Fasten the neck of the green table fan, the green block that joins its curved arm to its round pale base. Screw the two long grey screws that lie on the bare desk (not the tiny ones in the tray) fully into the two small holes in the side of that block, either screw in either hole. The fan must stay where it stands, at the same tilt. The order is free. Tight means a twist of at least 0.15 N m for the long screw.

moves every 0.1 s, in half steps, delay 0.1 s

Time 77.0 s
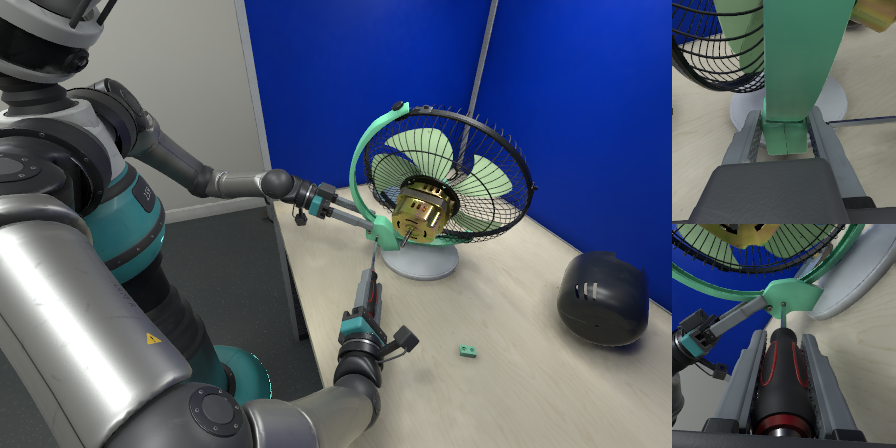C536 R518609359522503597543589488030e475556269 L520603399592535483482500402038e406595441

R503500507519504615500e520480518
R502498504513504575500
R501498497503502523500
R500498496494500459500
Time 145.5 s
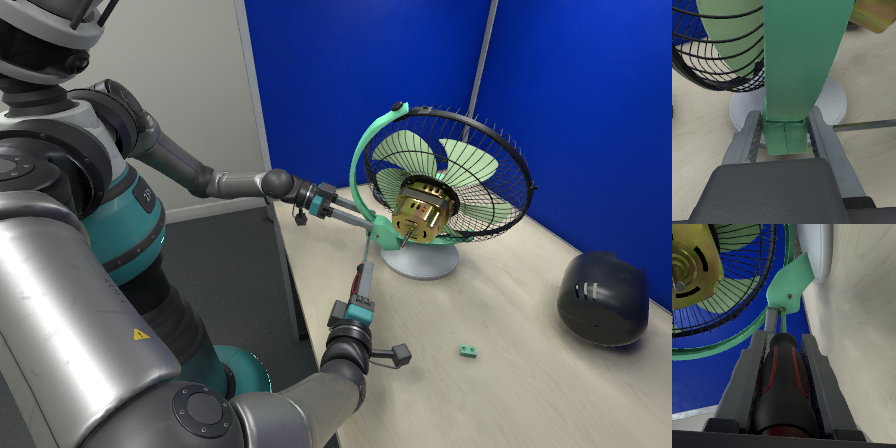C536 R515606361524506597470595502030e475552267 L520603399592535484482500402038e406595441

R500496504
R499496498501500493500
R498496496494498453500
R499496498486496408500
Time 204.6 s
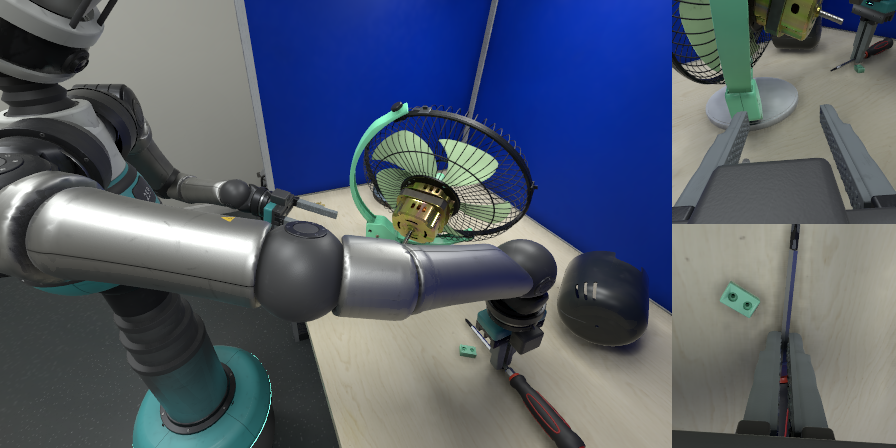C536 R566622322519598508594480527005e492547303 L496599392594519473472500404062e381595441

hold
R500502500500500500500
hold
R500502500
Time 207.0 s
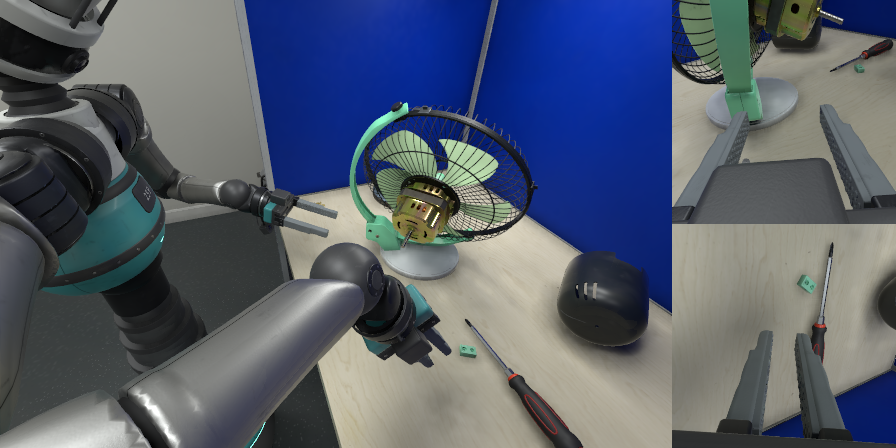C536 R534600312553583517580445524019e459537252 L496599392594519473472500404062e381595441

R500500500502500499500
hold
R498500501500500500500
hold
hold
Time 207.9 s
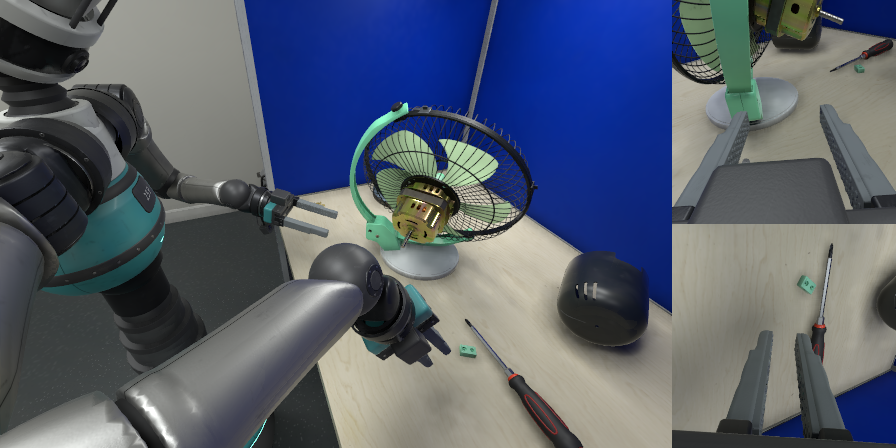C536 R534600312553583518580444523019e459537252 L496599392594519473472500404062e381595441

hold
hold
hold
hold
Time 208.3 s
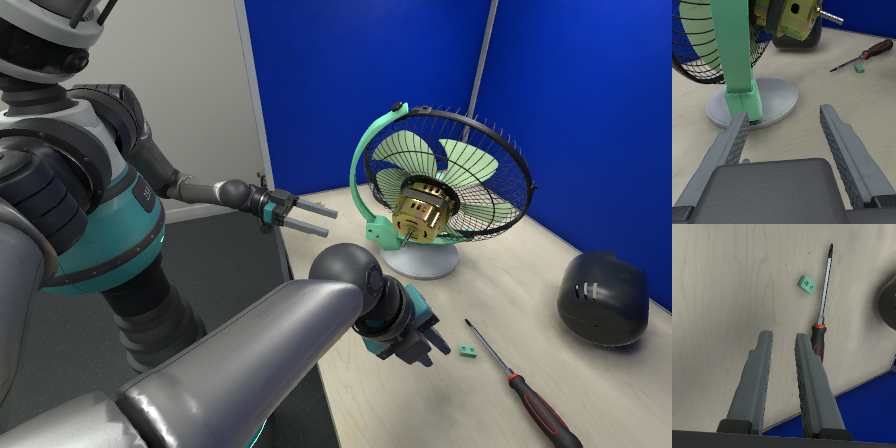C536 R534600312553583518580444523019e459537252 L496599392594519473472500404062e381595441

done
